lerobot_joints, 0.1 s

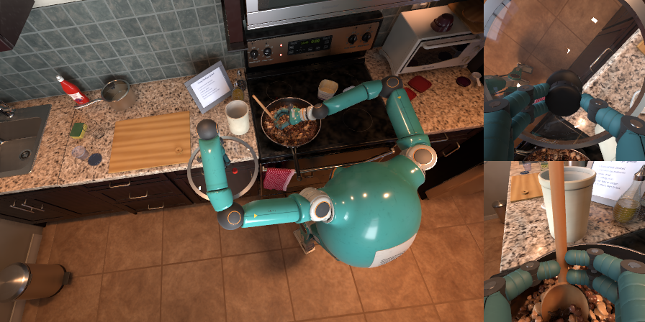R joints 119 42 -94 104 -142 26 -17, 548 159 111, 48 74 -46, 84 -54 0, 5, tips 0 -13 130, 12 9 131, -12 9 130. L joints 154 108 -108 90 -72 116 35, 377 499 243, -1 -1 -100, 93 37 -1, 33, tips 0 26 145, 12 -24 146, -12 -24 146. Torso joints 436. Base. Camera -85 507 1124, 43 -9 -90, -37 -93 -8
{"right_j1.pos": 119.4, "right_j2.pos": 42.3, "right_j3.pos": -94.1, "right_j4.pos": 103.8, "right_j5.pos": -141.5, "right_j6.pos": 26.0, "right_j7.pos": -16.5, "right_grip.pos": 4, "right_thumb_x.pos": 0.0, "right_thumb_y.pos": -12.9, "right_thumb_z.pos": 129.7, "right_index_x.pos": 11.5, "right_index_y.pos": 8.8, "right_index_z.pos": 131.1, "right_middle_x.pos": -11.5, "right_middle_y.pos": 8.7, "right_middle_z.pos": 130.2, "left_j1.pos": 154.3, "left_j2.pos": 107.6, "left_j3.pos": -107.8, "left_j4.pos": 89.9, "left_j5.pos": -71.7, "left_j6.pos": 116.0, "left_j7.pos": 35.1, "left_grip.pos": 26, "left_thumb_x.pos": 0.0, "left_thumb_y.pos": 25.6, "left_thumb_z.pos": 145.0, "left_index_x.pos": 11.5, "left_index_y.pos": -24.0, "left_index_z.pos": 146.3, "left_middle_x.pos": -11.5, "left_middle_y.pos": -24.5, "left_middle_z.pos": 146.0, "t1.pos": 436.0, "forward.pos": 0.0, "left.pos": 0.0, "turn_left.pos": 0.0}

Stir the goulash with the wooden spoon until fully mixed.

{"right_j1.pos": 124.2, "right_j2.pos": 35.4, "right_j3.pos": -96.5, "right_j4.pos": 95.2, "right_j5.pos": -135.3, "right_j6.pos": 21.6, "right_j7.pos": -18.7, "right_grip.pos": 0, "right_thumb_x.pos": 0.0, "right_thumb_y.pos": 4.1, "right_thumb_z.pos": 118.2, "right_index_x.pos": 11.5, "right_index_y.pos": -5.7, "right_index_z.pos": 121.5, "right_middle_x.pos": -11.5, "right_middle_y.pos": -6.2, "right_middle_z.pos": 120.3, "left_j1.pos": 154.2, "left_j2.pos": 107.4, "left_j3.pos": -107.8, "left_j4.pos": 89.8, "left_j5.pos": -71.6, "left_j6.pos": 116.1, "left_j7.pos": 35.1, "left_grip.pos": 14, "left_thumb_x.pos": 0.0, "left_thumb_y.pos": -3.9, "left_thumb_z.pos": 132.8, "left_index_x.pos": 11.5, "left_index_y.pos": -0.4, "left_index_z.pos": 137.3, "left_middle_x.pos": -11.5, "left_middle_y.pos": -0.4, "left_middle_z.pos": 136.0, "t1.pos": 437.3, "forward.pos": -0.1, "left.pos": 0.0, "turn_left.pos": 0.0}
